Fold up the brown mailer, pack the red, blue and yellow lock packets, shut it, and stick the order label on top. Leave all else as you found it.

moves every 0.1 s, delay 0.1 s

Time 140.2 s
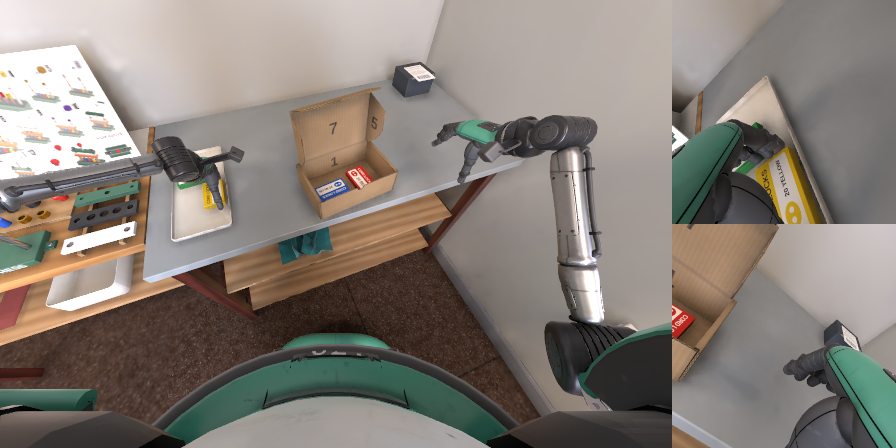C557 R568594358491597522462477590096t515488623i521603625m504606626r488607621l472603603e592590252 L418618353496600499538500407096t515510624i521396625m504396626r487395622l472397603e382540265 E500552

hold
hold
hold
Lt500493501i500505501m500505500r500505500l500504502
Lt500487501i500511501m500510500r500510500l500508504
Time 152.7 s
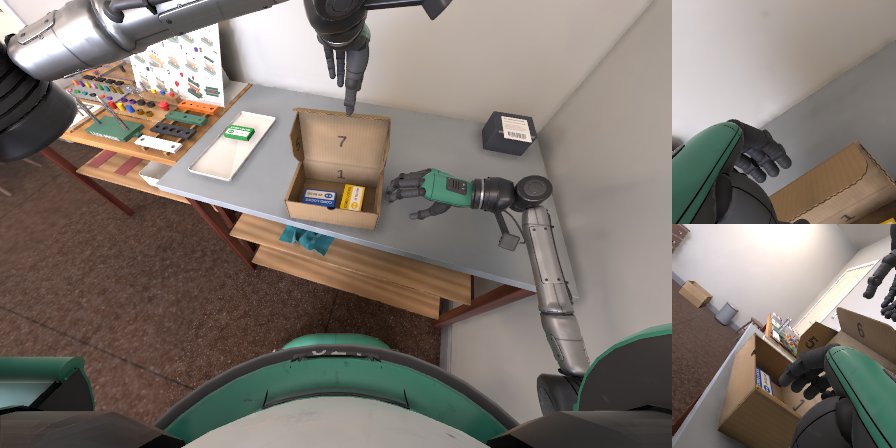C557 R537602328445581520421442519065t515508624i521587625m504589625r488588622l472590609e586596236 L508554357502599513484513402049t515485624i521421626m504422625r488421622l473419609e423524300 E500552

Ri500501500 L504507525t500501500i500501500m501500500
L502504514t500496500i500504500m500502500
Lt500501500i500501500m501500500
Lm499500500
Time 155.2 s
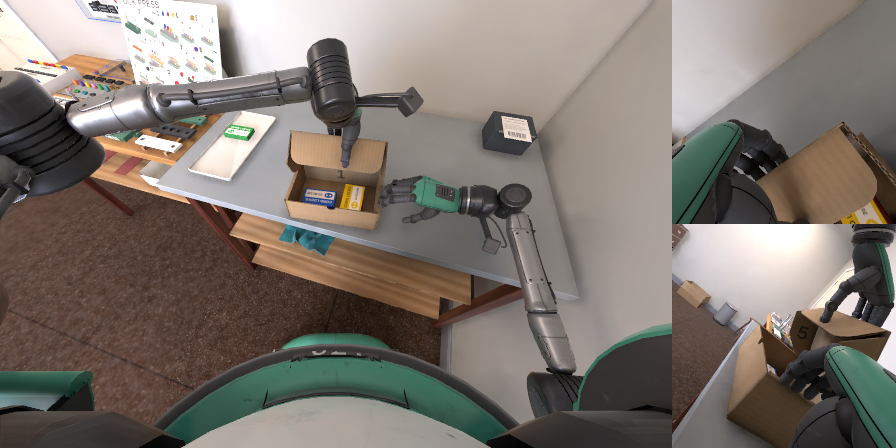C557 R535609330445581521421441518068t515506624i521588625m504589625r488588622l472590609e584597237 L507581349500600504484504401049t515486624i521421625m504421625r488422622l472420610e420536299 E500552

Ri501498500m500494500 Lt501495500m500501500r500505500l500504500
Lt501490499i500504500m500502500l500505500
Rm500493500
R500504500i500498500 L499507497502500499500r500501500
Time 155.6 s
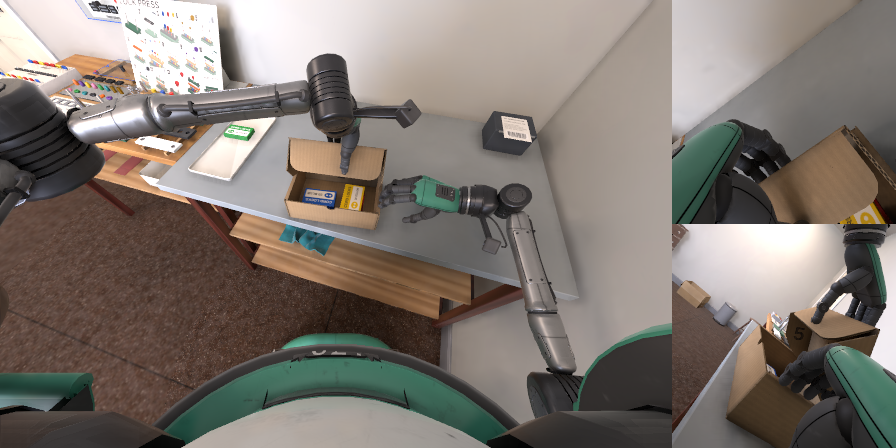C557 R535609330445581521421441518067t515506624i521588626m504589625r488588622l472590609e584597237 L507583348500600504484504401050t515487625i521421625m504421625r488423622l472423610e420536299 E500552

L498515491507500498500r500501500
Rm500493500 L497523486512500498500
L497527485516500498500t500495500
Rm500492500 L497529486518500497500t500496500i500502500m500501500
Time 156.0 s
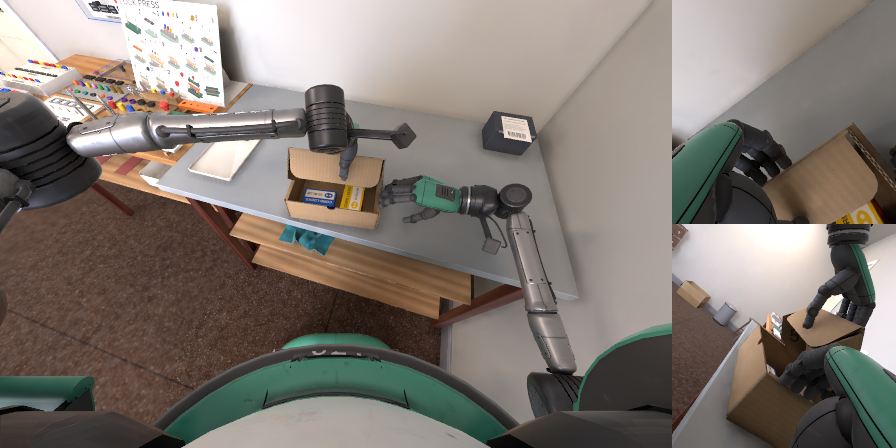C557 R535609330445581521421441518067t515506624i521587626m504589625r488588622l472590609e584597237 L506587345502599514484514402047t515484624i521422625m504422625r488424622l472425610e417540297 E500552

L497529487520500496500t500497500i500501500e494521492
R504499500 L498524490509500498500t500497500
R513490499m500492499 L499514494490500501500i499500500
R523482500500502499500m500496499 L500507498476499504500m500501500
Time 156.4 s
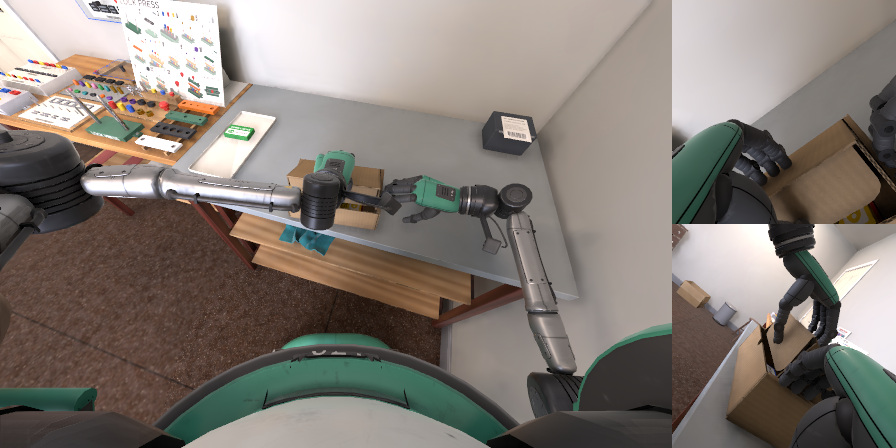C557 R536608329445581521421441519065t515506624i521587626m504586626r488588622l472590609e584597237 L505597340505593536484536408049t515486625i521422625m504421625r488424622l472425610e415547295 E500552

R530479504501507500500i500501500m500504500 L500506499471499505500t500493499i500501500r500501500
R534484510502514501500m500506501 L500507498474500505500t501489499i500503500m500504500e509491506
R537489516503522501500 L500507499481500503500t501488498i500505499r500502500e507493505
R539493519504526501500i500501500m500503500 L500507499487500502500t501489499
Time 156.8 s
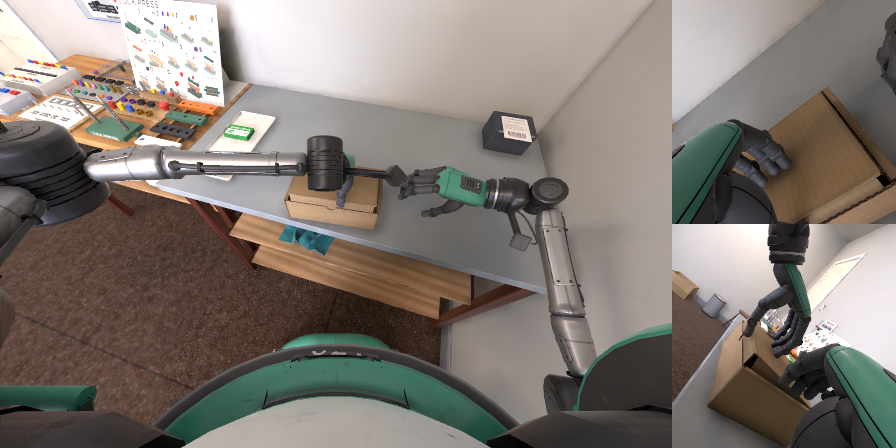C557 R547601331447580527423441526064t515506624i521587626m504585625r488588622l472590609e588595235 L505600337500600503484503401050t515486625i521421626m504419625r488425622l472425610e417544296 E500552

R539494520504527502500 L500509499491500501500t500496500r500497500l500495500
R539495521505527502500 L500507500494500501500t499507501i501497501m500499500r500495500
R538496520505526502500 L500504500
R525497514503517501500 Lm500498501
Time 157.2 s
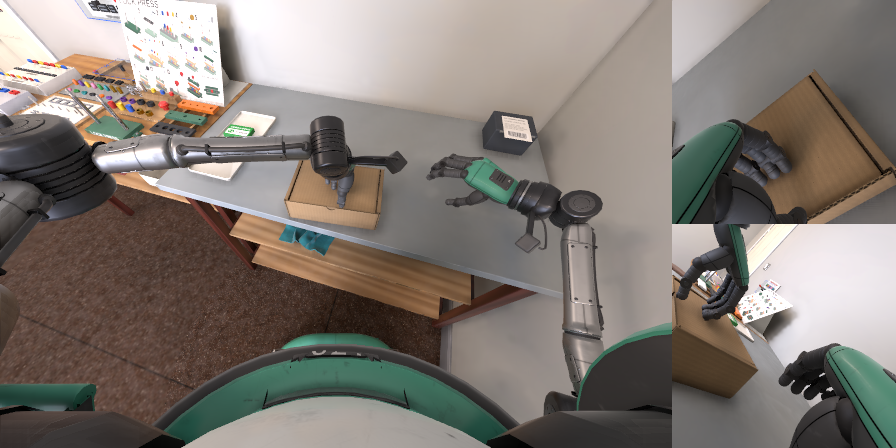C557 R564599340459577549439437549066t515506624i521587626m504588625r488588622l472590609e585597229 L505603336498599489484489402037t516477624i521426624m504424625r488424622l472421610e419544297 E500552

R491501496499494499500 L500500501500500500500i500495501m500498501
Li500495501
Li500495500
Li501495500m499499500
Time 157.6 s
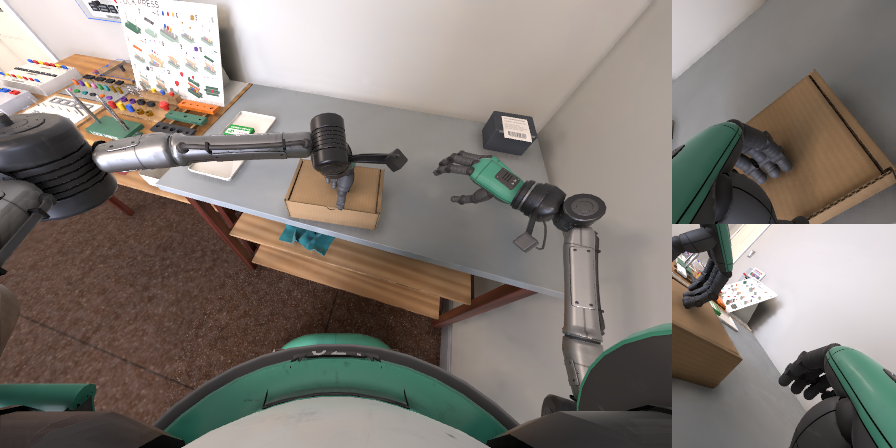C557 R566598341461577551441437550066t515506624i521587626m504588625r488588622l472590609e584597228 L505602336498599488484488402045t515484624i521424625m504422625r488422622l472420610e419544297 E500552

Li501494500
R502500501500501500500 L500502500
R507499504501506501500 L499503500m500499500
R512499507501510501500 L498504499
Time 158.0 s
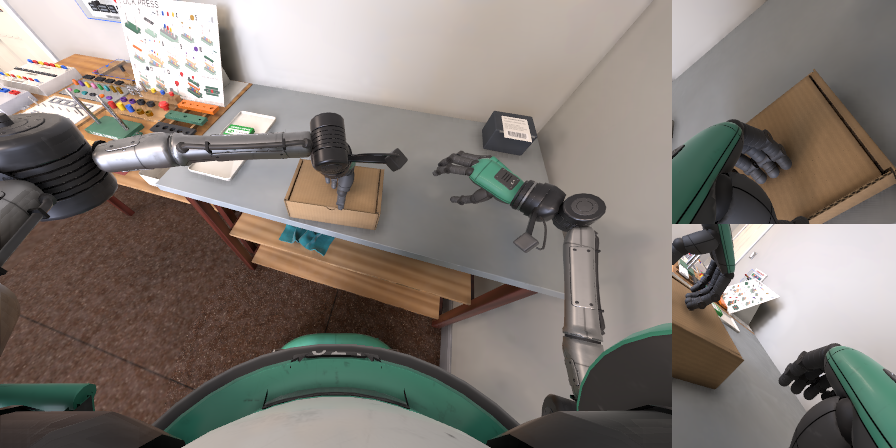C557 R566598342462577552442437551066t515506624i521587626m504588625r488588622l472590609e584597228 L505602336498599488484488402047t515484624i521422625m503422625r488422622l472420610e419544297 E500552

R514498509502511501500
R517498511502512501500 L498500499501500500500
R525497515503518501500 L498488498504500500500i499497501
R534496520504524501500 L496474498508500499500i499498501m500501500
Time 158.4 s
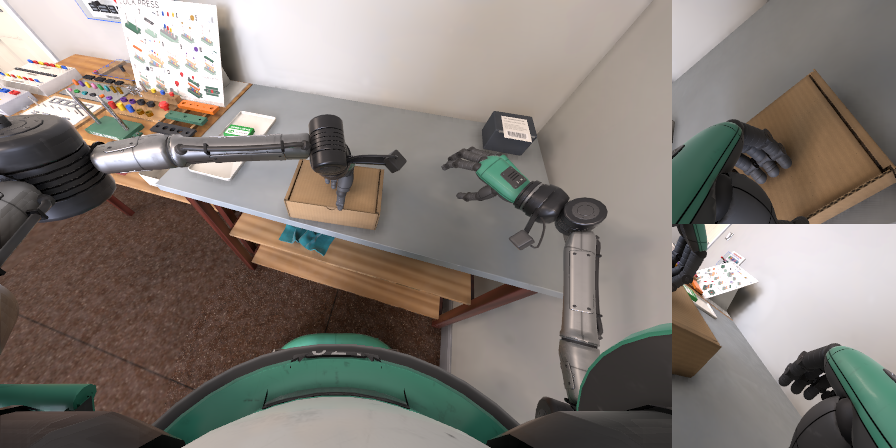C557 R572598345468575558451434557066t515506624i521587626m504588625r488588622l472590609e582598227 L504602336498599489484489402048t515484624i522421625m504421625r488422622l472420610e418544297 E500552

R538494521504526501500 L490464498511501498500i499502500
R538494521504527502500e488504506 L479467500512503498500i500504500
R538494522505528502500e490503508 L462482506510506498500e457488476
R538495523505528501500e491502512 L447497511507509498500i500502500e446492464
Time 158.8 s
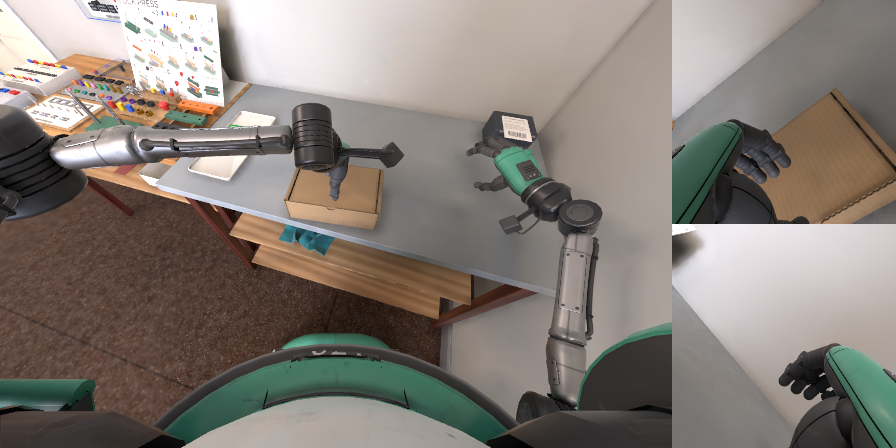C557 R587596354488571569475430567066t515506625i521587626m504588625r488588622l472590609e577599229 L500590336500600503482503402048t515484624i521420626m504422625r488422622l472420610e411540294 E500552

R538495524505527501500e486503520 L439506513505510497500e445495454
R538494524505527501500e477504529 L438508513504510498500
R538494524505528501500e467503538 L439508513505509498500
R538495524504528501500e458499547 L440508513505509498500
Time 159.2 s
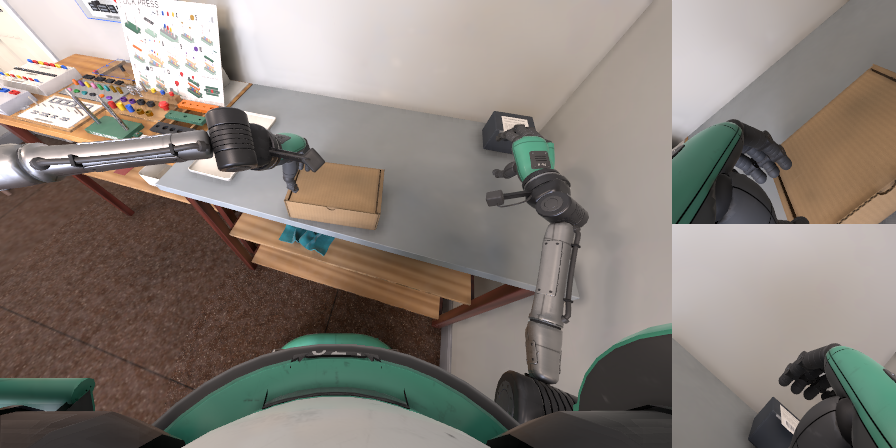C557 R604593364514567573503426567066t515506624i521587626m504588625r488588622l472590609e572601236 L477591341504599512470512406047t515484624i521422626m504422625r488422622l472420610e390537277 E500552

R538495524504528501500e453491555 L440508513505509498500
R535495523504526502500e455484557 L444508512505509498500
R527496520503521501500e463479551 L453506511504507498500
R521498516502517501500e471478543 L463505508503506499500
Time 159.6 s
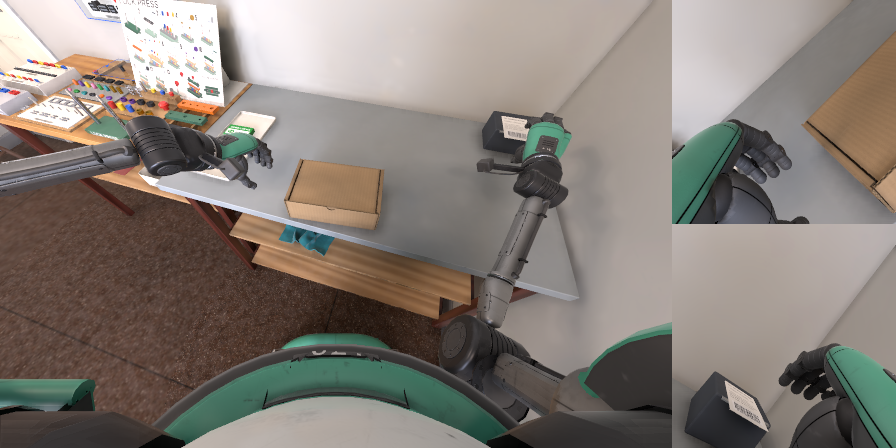C557 R621591374539563567529422556066t515506624i521587626m504588625r488588622l472590609e555598257 L453594346509598518458520411047t515484624i521422626m504422625r488422622l472420610e379534258 E500552

R517498512502513500500e477478536 L474502506502504499500
R513499509501510500500e482480529 L483502503502503499500
R507499505500506500500e489487517 L492501502501502500500
hold
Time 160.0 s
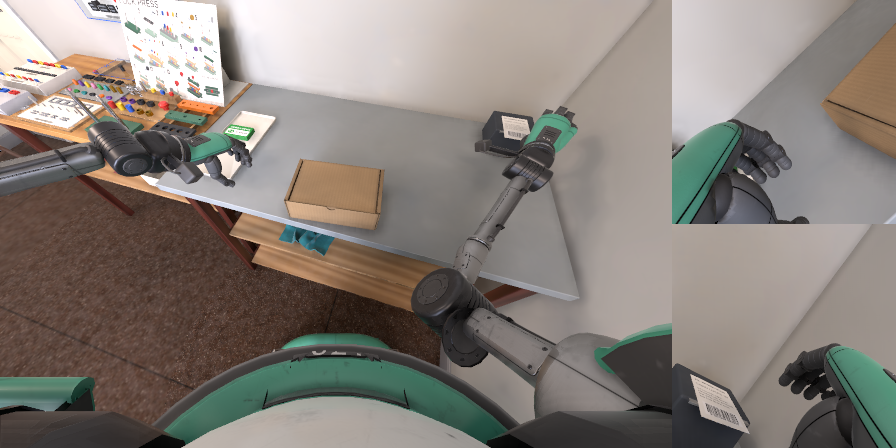C557 R629590380551562559540421547066t515506625i521587626m504588625r488588622l472590609e545588273 L441595349512597522453525415047t515484624i521422626m504422625r488422622l472420610e376533251 E500552

hold
hold
hold
hold
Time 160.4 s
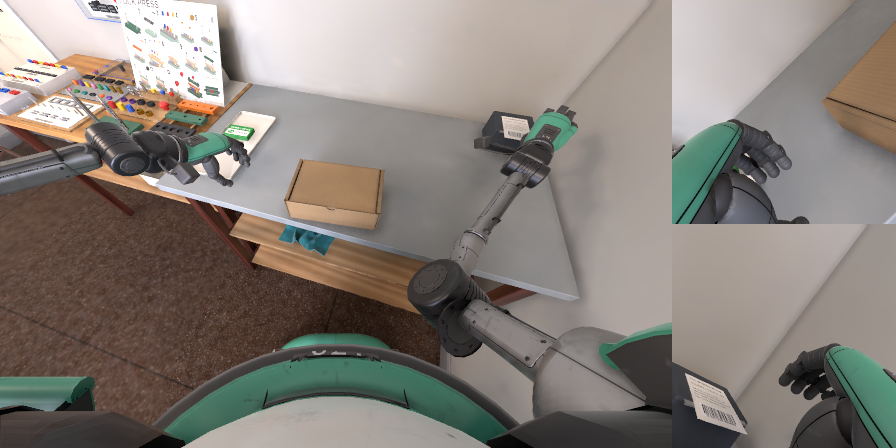C557 R629590380552562559541422547066t515506624i521587626m504588625r488588622l472590609e545588273 L440596349512597522452525416047t515484624i521422626m504422625r488422622l472420610e376533252 E500552

hold
Re505503497
Re508505494
R500500500
hold
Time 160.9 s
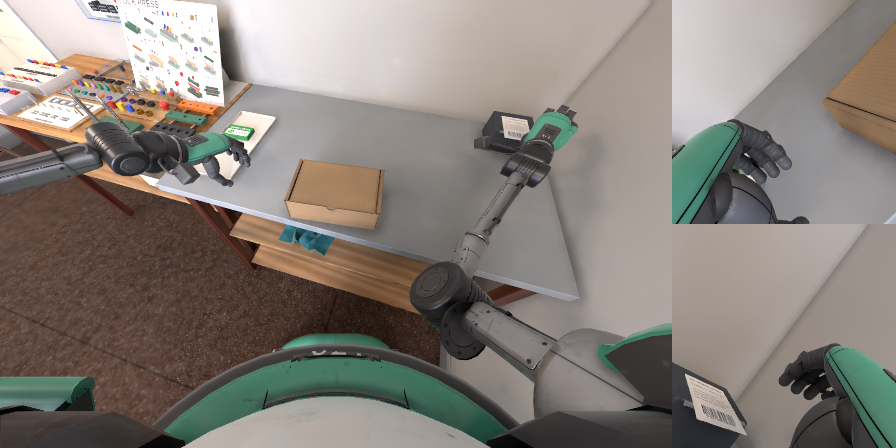C557 R629590380552562559541421547066t515506624i521587626m504588625r488588622l472590609e547589272 L440596349512597522452525416047t515484624i521422626m504422625r488422622l472420610e376533252 E500552

hold
hold
R500499500e504503498
R501496502501499501500e510504497
R502492506501498501500e517505496
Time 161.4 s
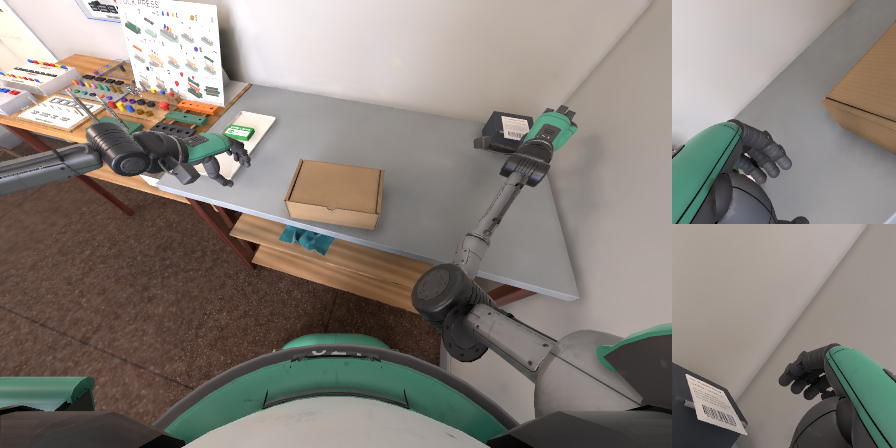C557 R629590380552562559541421547066t515506624i521587626m504588625r488588622l472590609e547590271 L440596349512597522452524416047t515484624i521422626m504422625r488422622l472420610e376533252 E500552

R502487509502497501500e525505495
R501487511501497502500e534506492
R499490511500497502500e541505489
R498495509e546503486
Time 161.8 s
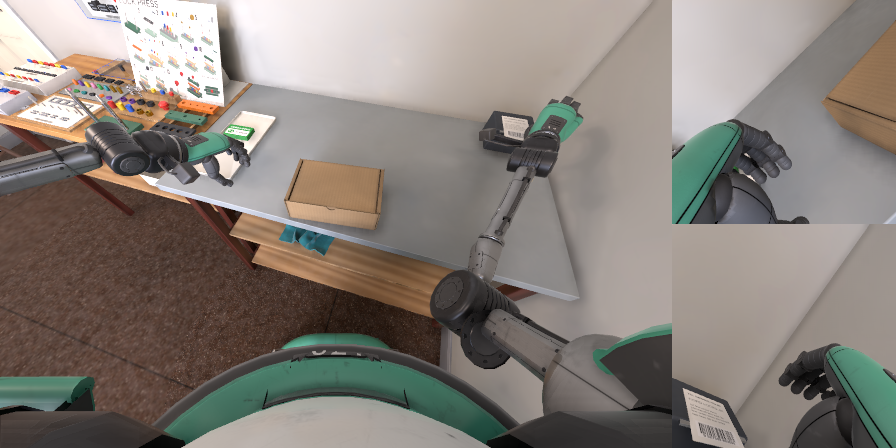C557 R629586383549562562541421547066t515506624i521587626m504588625r488588622l472590609e557592269 L440596349512597522452525416047t515484624i521422626m504422625r488422622l472420610e376533252 E500552

R498502505499500501500e548501484
R499508501499501500500e548498482
R501514497499502499500e545495482
R503516494500503499500e541492483
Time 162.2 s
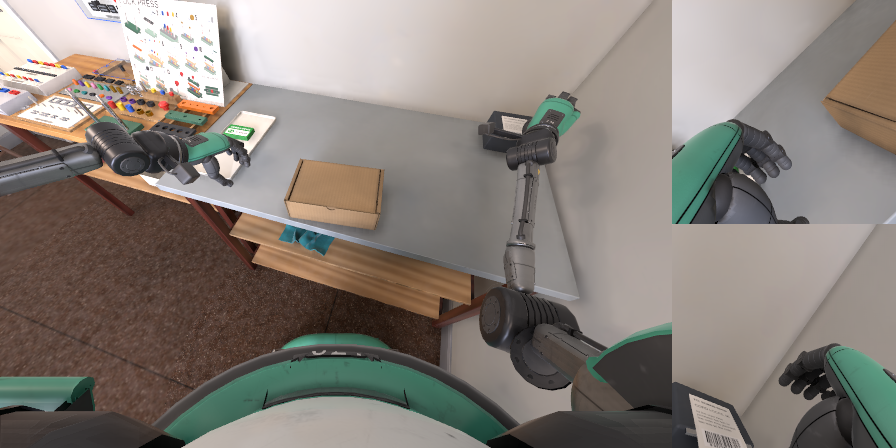C557 R628586386548563561541423548066t515506624i521587626m504588625r488588622l472590609e576592263 L440596349512597522452524416047t515484624i521422626m504422625r488422622l472420610e376533252 E500552

R504517492500503499500e534491485
R504514492501502498500e526492488
R503510494e517494492
R502504497e508497496
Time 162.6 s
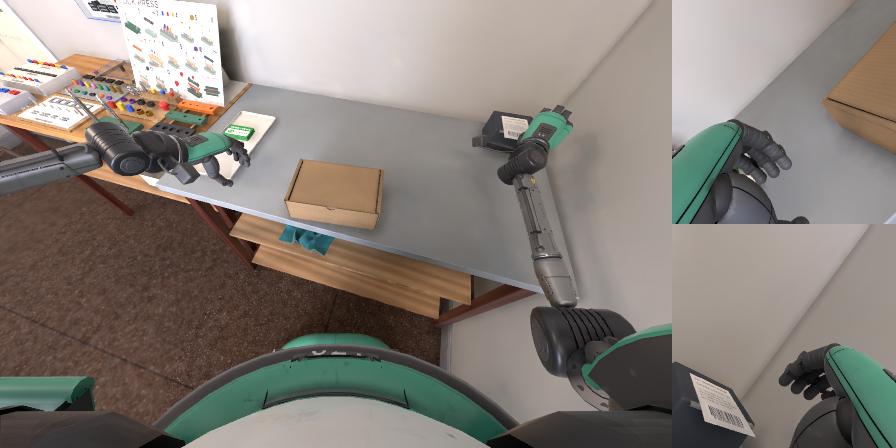C557 R630594383552562559541421546066t515506624i521587626m504588625r488588622l472590609e591588257 L440596349512597522452525416047t515484624i521422626m504422625r488422622l472420610e376533252 E500552

R501501499e503499499
hold
hold
hold
R501509504t500505500i500496500m500494500r500494500l500494500
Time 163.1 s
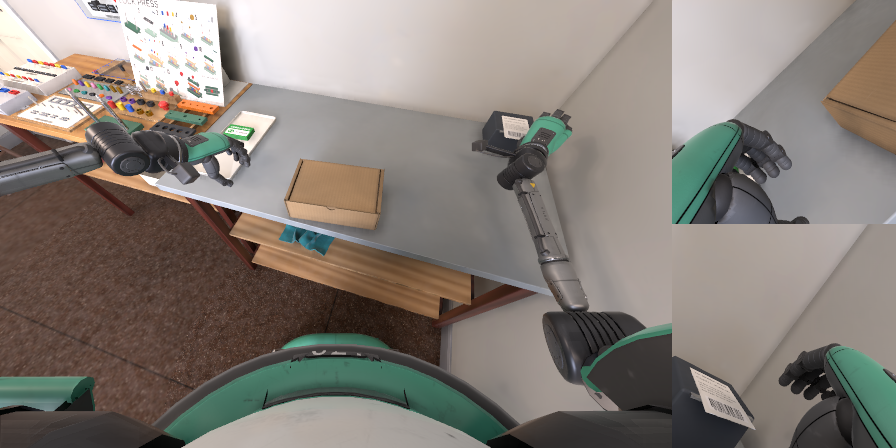C557 R630595382552562559541421546066t515506624i521587626m504588625r488588622l472590609e592588256 L440596349512597522452524416047t515484624i521422626m504422625r488422622l472420610e376533252 E500552

R502519509t500511500i500490500m500489500r500489500l500488500
R503524513t500512500i500489500m500488500r500488500l500488500
R504520515500501500500t500511500i500489500m500488500r500488500l500489500
R504515514t500510500i500488500m500489500r500489500l500495500
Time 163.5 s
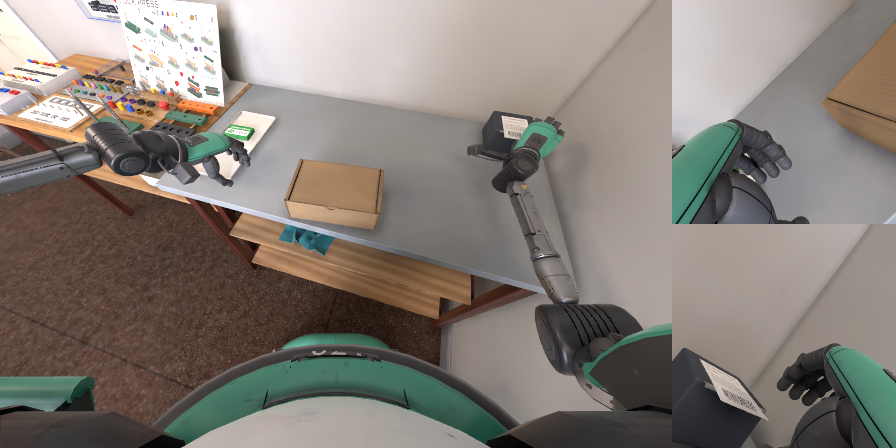C557 R631601385552562559541421546049t515515625i521579626m504578625r488579622l473579609e590588260 L440596349512597522452525416047t515484624i521422626m504422625r488422622l472420610e376533252 E500552

R504509513t500509500i500494500m500495500r500495500l500495500
R505504513t500503500i500494500m500496500r500496500l500496500
R505501514m500499500
R505501514t500505499i500495499m500497499
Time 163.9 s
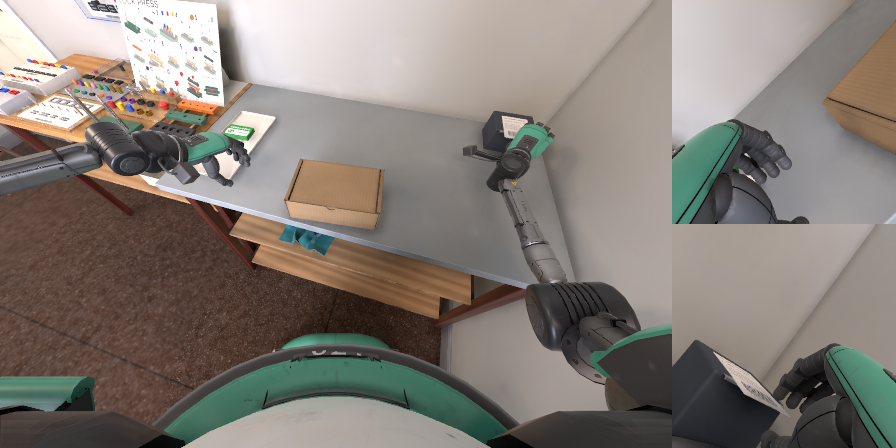C557 R632605391552561559541421546029t515525625i521569626m504569625r488570622l472572609e588585267 L440596349512597522452525416047t515484624i521422626m504422625r488422622l472420610e376533252 E500552

R504501513t500502500i500499500m500499500
R502500508i500501500
hold
hold
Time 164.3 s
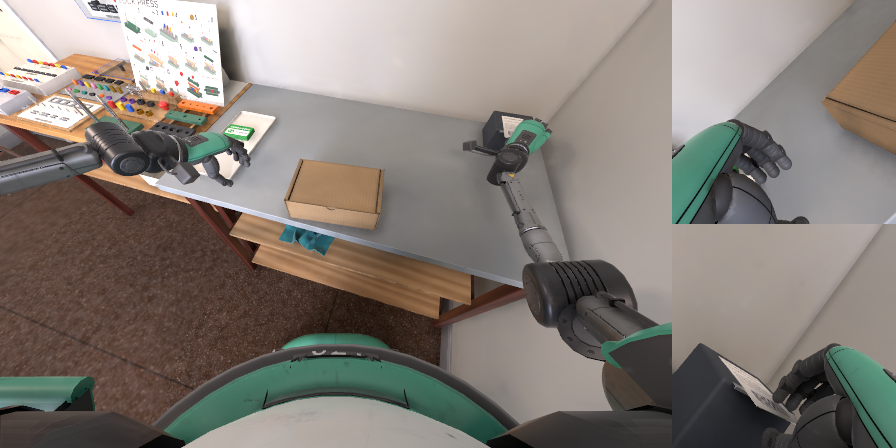C557 R634605397552561559541421546025t515527624i521566626m504567625r488568622l472570609e587581273 L440596349512597522452524416047t515484624i521422626m504422625r488422622l472420610e376533252 E500552

R500500500
hold
hold
Rt500503500i500496500m500497500r500497500l500497500
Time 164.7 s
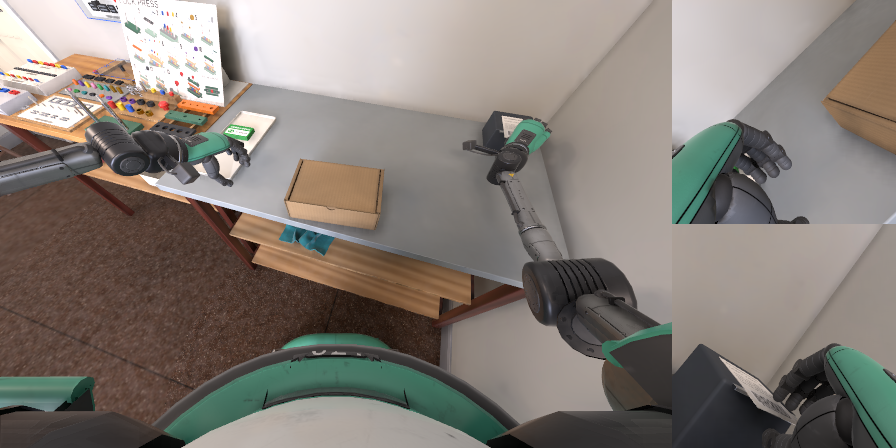C557 R634606397552562559541421546026t515526625i521568626m504568625r488568622l472570609e587581274 L440596349512597522452524416047t515484624i521422626m504422625r488422622l472420610e376533252 E500552

Rt500506500i500494500m500495500r500495500l500495500
Ri500494500m500494500r500495500l500495500
Rt500505500i500494500m500494500r500495500l500495500
Rt500505500i500494500m500494500r500495500l500495500
Rt500505500i500494500m500494500r500495500l500495500
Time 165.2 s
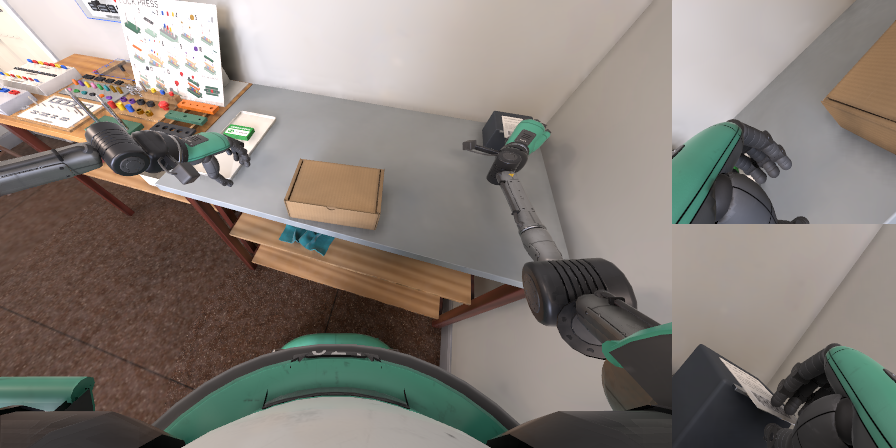C557 R634605397552562559541421546014t515532625i521561626m504561626r488563622l472565609e587581274 L440596349512597522452525416047t515484624i521422626m504422625r488422622l472420610e376533252 E500552

Rt500505500i500499500m500499500r500495500l500495500
Rt500505500i500500499r500495500l500495500
Rt499505500r500495500l500495500
Rt500506499r500495500l500494500
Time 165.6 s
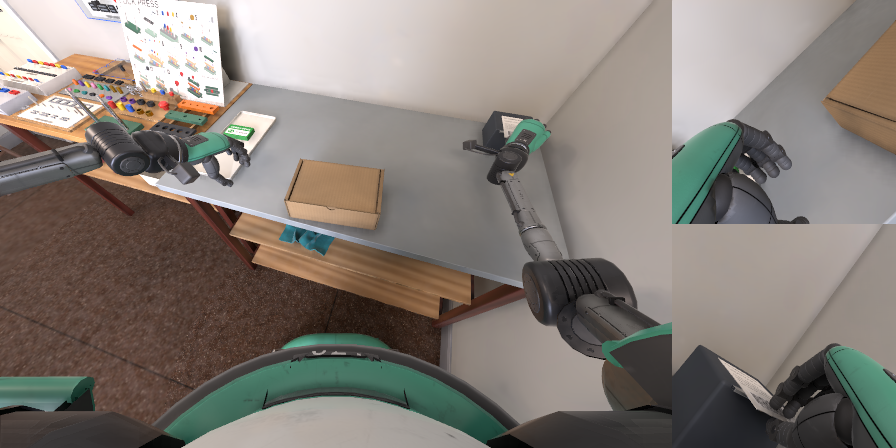C557 R634605397552561559541421546007t515537625i521559626m504559626r488556622l472559609e587581274 L440596349512597522452525416047t515484624i521422626m504422625r488422622l472420610e376533252 E500552

Rt500504498i500495499m500497499r500499500l500497500
R501500500t501509496i499492498m500496498r500497499
Rt502514494i499490497m501495498r500496498
Ri499492497m501495498
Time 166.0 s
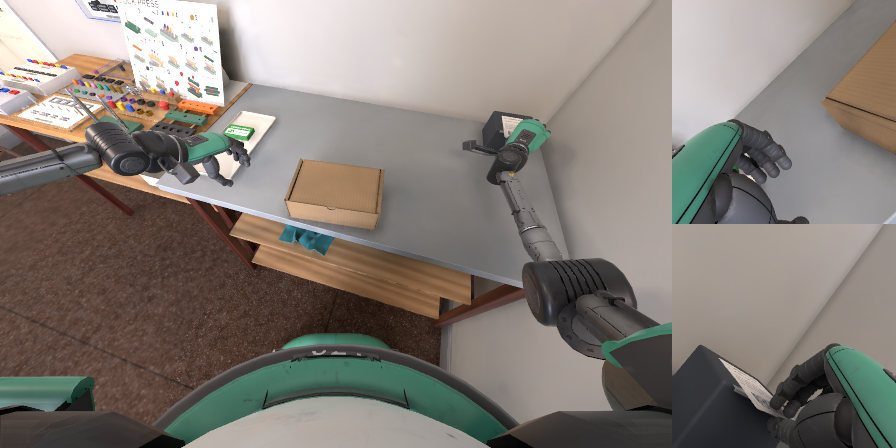C557 R634605397553561559540421546004t515539624i521558625m504559626r487555622l472554609e587581274 L440596349512597522452525416047t515484624i521422626m504422625r488422622l472420610e376533252 E500552

hold
hold
R500493500i500494498r501496498 L510498507497503502500t500497500i500504500m500503500r500503500l500501500
R500484500 L522495514494506505500t500495500i500506500m500505500r500505500l500504500
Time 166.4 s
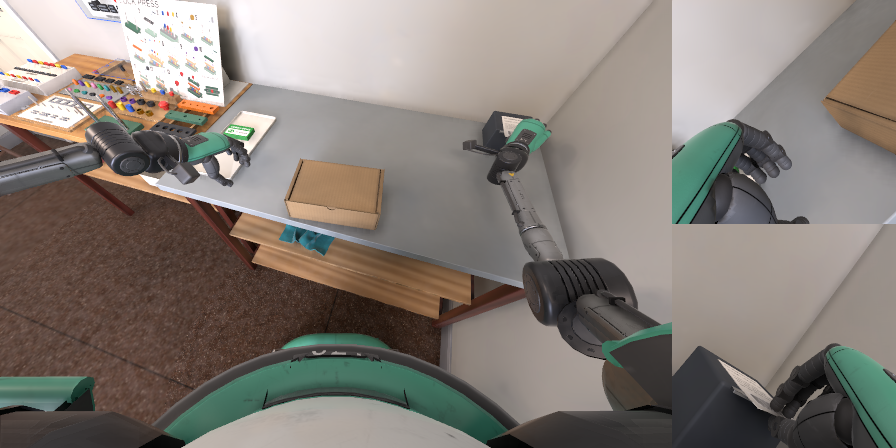C557 R634605397553561559540421546002t515540624i521556625m504558625r487555622l472554609e587581274 L440596349512597522452525416047t515484624i521422626m504422625r488422622l472420610e376533252 E500552

R500477500r501495498 L537492523491510508500i500506500m500505500r500505500
R500473499t501508497 L545490529489513510500t500496500i500507500m500505500r500505500l500504500
R499466499i499494498r500501500 L553489533487515511500t500496500i500507500m500505500r500506500l500504500
R496461498r500501501 L556488534487516512500t500496500i500507500m500505500r500506500l500504500
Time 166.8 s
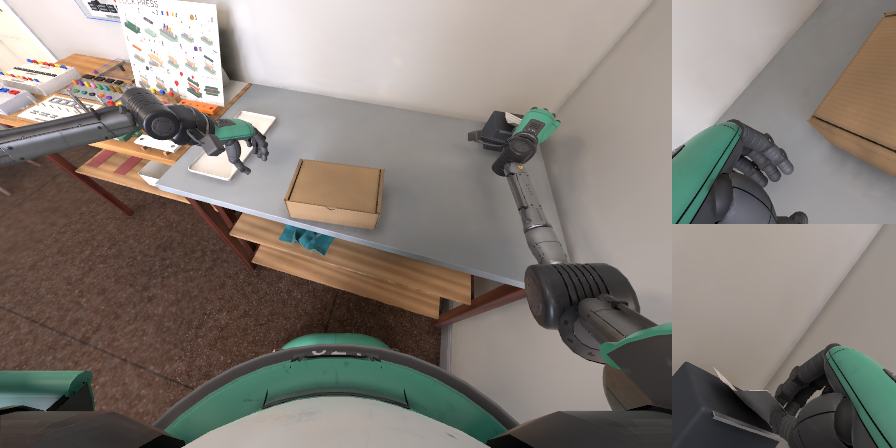C557 R634597397552561559541421546000t516545622i521555625m504556625r488551620l472554609e588582272 L453593357504600509440509420036t515479624i521429626m504427625r488427622l472424610e384533270 E500552

R487460495501499500500 L553489531488515511500t500496500i500507500m500505500r500506500l500504500e563491558
R474464490501498499500e504506488 L546490527490513510500t500496500i500507500m500505500r500506500l500505500
R457475486502497498500 L533493520493509507500t500495500i500507500m500505500r500506500l500505500
R444486482503496498500 L523494513495506505500t500495500i500507499m500505500r500506500l500505500
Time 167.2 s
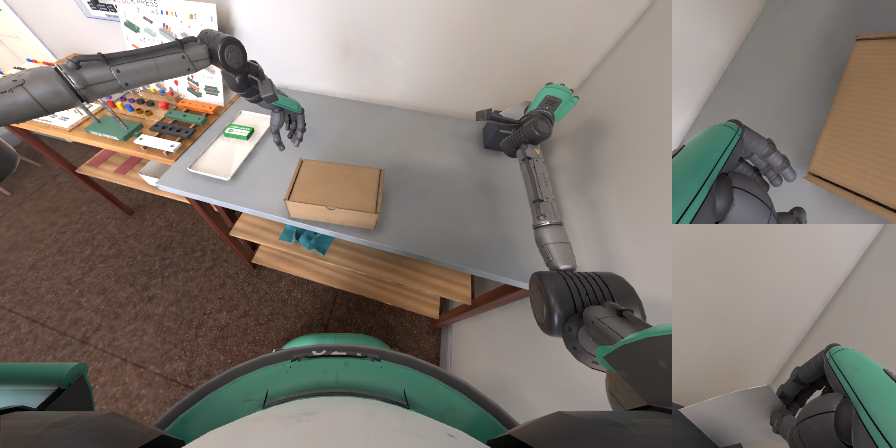C557 R628581394552561560540421546000t516544622i520555625m504556625r488552621l472554609e589583269 L473589369489599491425485435024t515475624i521438626m504434625r488434622l472429610e409530293 E500552

R435497481503495497500 L510498506t500495500i500507499m500505500r500506500l500506500
R434499481504495497500e483518480 L504499503500501501500t500495500i500507500m500505500r500506500l500506500
R433501481504496497500e482516482 L499500501t500495500m500505500r500506500l500506500
R433501480504496498500 Lt500495500i500504500m500505500r500506500l500506500
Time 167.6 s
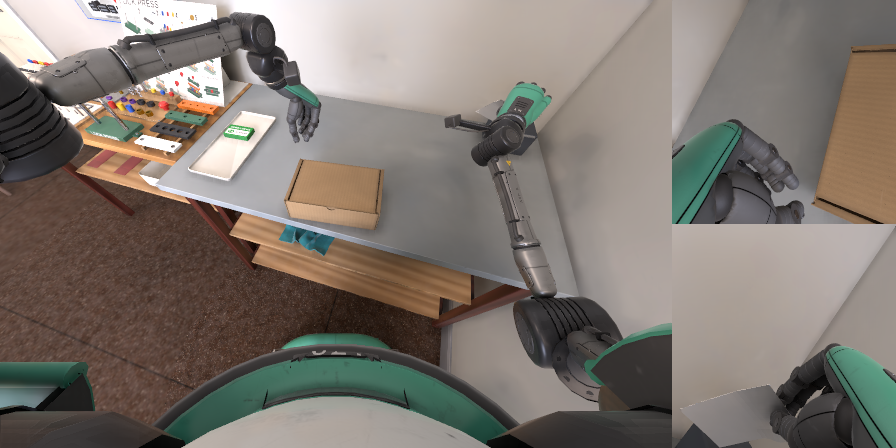C557 R604578386550557566535418545000t516544622i520555625m504556625r488552621l472554609e584591261 L479588373483598487422479441011t515469625i521446626m504440625r488442622l472436610e419530299 E500552

R433502480503495498500 Lt500495500m500506500r500506500l500506500
R434501481503495497500t500506498m500497499r500499500 Lt500495500m500506500l501506500
R434501481504495497500 Lt500495500m500505500l501506500
R433501480504495498500e480508490 Lt500495500
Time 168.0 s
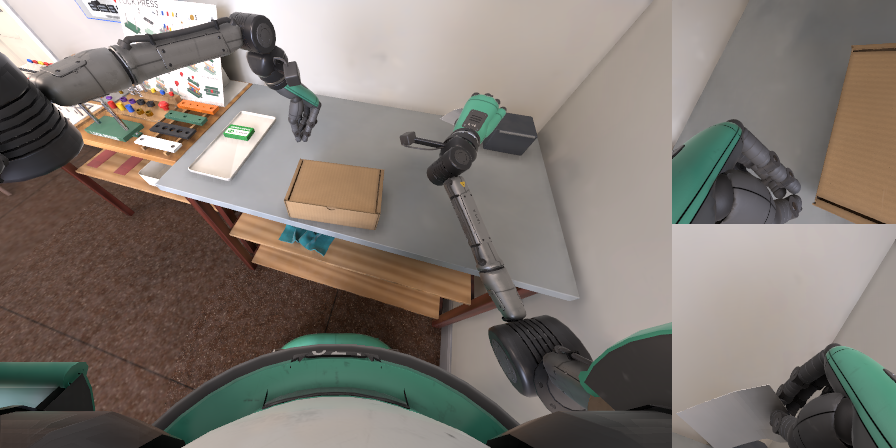C557 R578578378547552571529414543000t516544622i520555625m504556625r488552621l472554609e575596254 L479588373483598487422479441000t515463625i521450626m504446626r488449622l472443610e419530299 E500552

R433500480504495498500e490503497 Lt500498499
R434500480503495497500e494500502 Lt500494498i500503499m500502499
R435500481503495497500e495498508 Lt501491497i500505498m500502499
R435501481504495498500e493498512 Lt501488496i499507497m500503498
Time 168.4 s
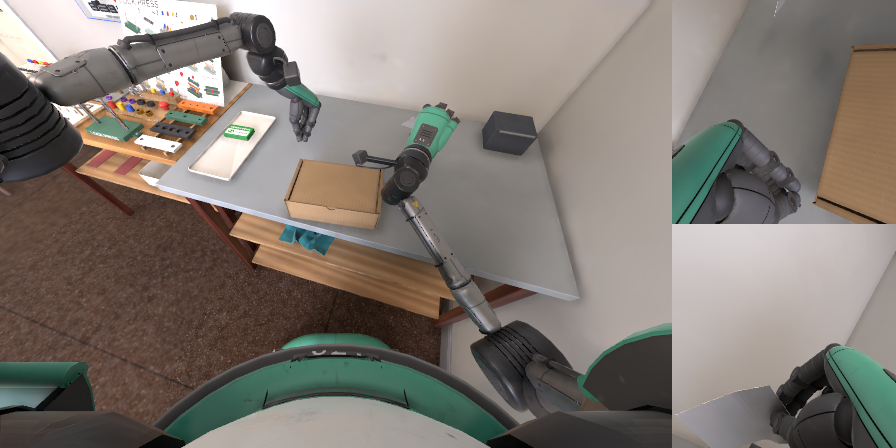C557 R551577369544546577524411540000t515544623i520555625m504556625r488551621l472554609e570598252 L479588373483598487422479440000t515460624i521449626m504450625r488449622l473447610e419530299 E500552

R437501481504496498500e493496517 Lt501496499i500503499m500501500
R440501482503496498500e490495519
R449500485502496498500e485496513 Lt501497499i500503499
R460500488502497498500e482499506
